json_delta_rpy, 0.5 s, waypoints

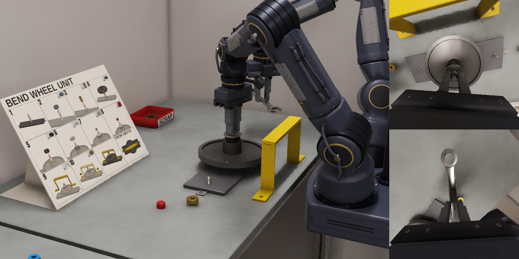R 413 -182 999, 0 -1 -100, -75 -66 0, 19. L 399 83 981, 0 -1 -100, 29 96 -1, 18. Base. Camera -227 1544 1527, 43 -84 -33, -89 -45 -1

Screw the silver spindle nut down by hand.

{"right": {"position": {"x": -0.2, "y": 0.4, "z": 0.6}, "grip": 0.09}, "left": {"position": {"x": 0.2, "y": 1.9, "z": 0.4}, "rotation": {"roll": 0.0, "pitch": 0.1, "yaw": -11.4}, "grip": 0.28}, "base": {"forward": 0.0, "left": 0.1, "turn_left": 0.0}}
